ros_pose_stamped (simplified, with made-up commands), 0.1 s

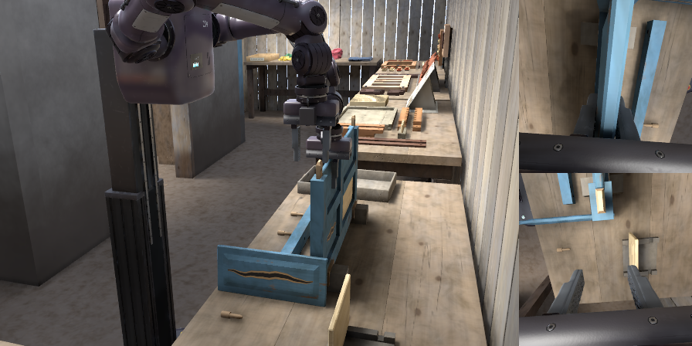R 498 -241 395, 0 0 -100, 100 0 0, 52. L 499 -32 264, 0 0 -100, -100 0 0, 18. Base. Camera 725 -1276 692, -30 90 -30, 95 31 -3
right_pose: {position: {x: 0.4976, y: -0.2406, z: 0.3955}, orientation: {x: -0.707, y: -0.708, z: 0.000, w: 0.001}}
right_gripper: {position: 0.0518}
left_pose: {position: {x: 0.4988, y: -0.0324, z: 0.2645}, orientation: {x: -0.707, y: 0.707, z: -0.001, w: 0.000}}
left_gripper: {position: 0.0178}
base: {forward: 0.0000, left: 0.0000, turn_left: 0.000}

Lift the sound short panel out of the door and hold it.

right_pose: {position: {x: 0.4976, y: -0.2404, z: 0.3956}, orientation: {x: -0.707, y: -0.708, z: 0.000, w: 0.001}}
left_pose: {position: {x: 0.4986, y: -0.0321, z: 0.2776}, orientation: {x: -0.707, y: 0.707, z: -0.001, w: 0.000}}
left_gripper: {position: 0.0002}
base: {forward: 0.0000, left: 0.0001, turn_left: 0.000}
